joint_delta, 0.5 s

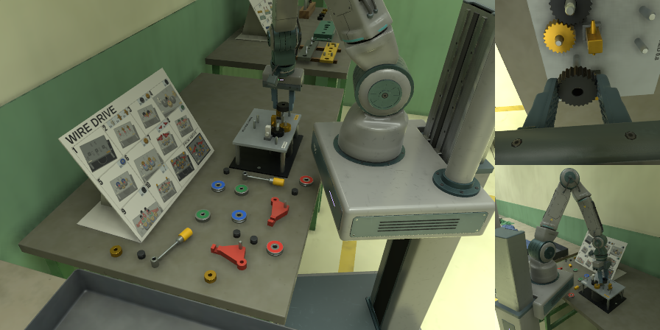R joints 13 25 -45 142 33 15 24, 229 -288 156, -7 -19 -98, 94 -34 0, 38. Torso joints 595. Base. Camera 374 745 677, -3 -81 -58, -100 4 -1

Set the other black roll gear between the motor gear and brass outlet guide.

R522507528502515485490462 B500500500
